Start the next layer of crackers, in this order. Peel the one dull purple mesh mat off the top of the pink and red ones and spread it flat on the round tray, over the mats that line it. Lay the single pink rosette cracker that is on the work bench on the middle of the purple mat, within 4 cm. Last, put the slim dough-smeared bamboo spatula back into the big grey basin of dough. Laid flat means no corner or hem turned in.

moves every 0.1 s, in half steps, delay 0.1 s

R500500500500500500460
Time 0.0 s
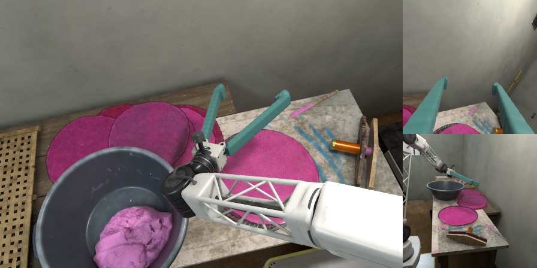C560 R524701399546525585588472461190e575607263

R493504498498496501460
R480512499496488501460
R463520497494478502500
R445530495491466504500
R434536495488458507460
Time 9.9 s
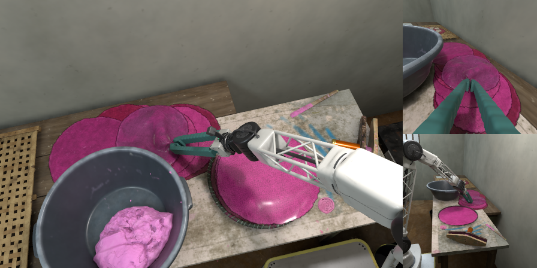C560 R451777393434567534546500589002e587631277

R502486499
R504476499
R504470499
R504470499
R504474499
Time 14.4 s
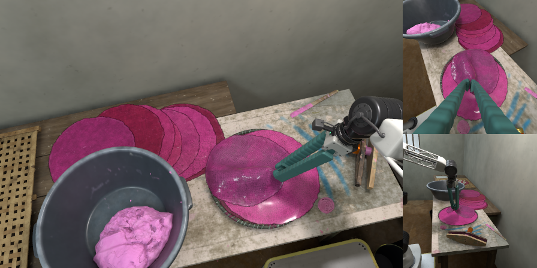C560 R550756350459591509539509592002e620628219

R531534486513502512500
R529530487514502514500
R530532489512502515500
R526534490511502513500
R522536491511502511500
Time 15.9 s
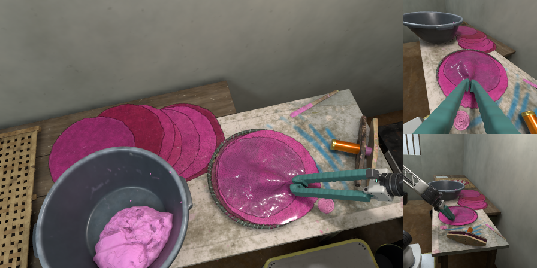C560 R563773345437573527539500592002e606630209

R500506500499500498540
R500506500499500498540
R499506498499500498540
R499506498500500500540
R498504501500500500540
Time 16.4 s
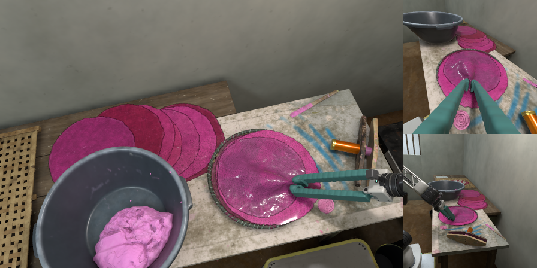C560 R563773345437573527540500592010e606630208

R498504501500500500540
R498504501499500498540
R499504498499500498540
R499504498500498500540
R498504501500500500540
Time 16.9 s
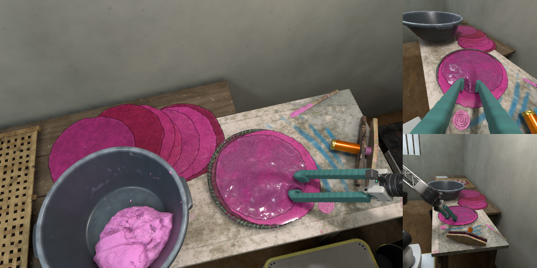C560 R563773345437573527539500592057e606630209

R499504503500500500538
hold
hold
hold
hold
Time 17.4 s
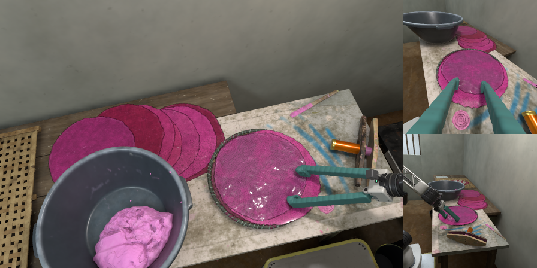C560 R563773345437573527539500592095e606630209

R500498500500500500490
R503486497500500500490
R509472495500500500490
R517458489501496504500
R527450486503492507500
R531456482502490510485
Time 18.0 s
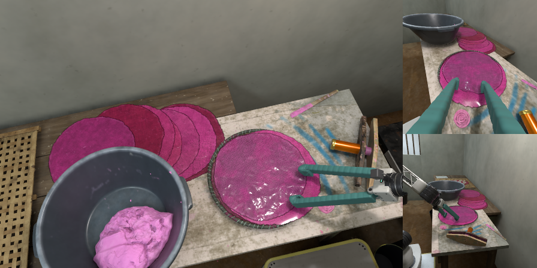C560 R565768344436572527539500592091e604631206

R535470480502490512500
R535484480502490512500
R537490479501488513500
R537492479500488511500
R541502478501486513500
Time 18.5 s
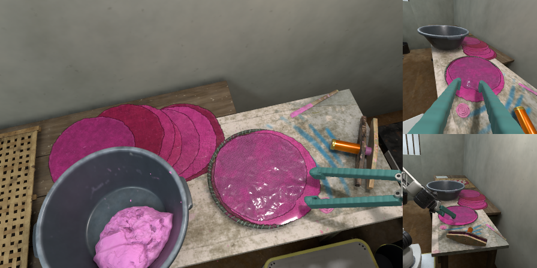C560 R574760339427564524531500595076e597630215

R545512472502486512500
R549520473501484515500
R538532475501484515500
R527550481501484515500
R516556485501486513500
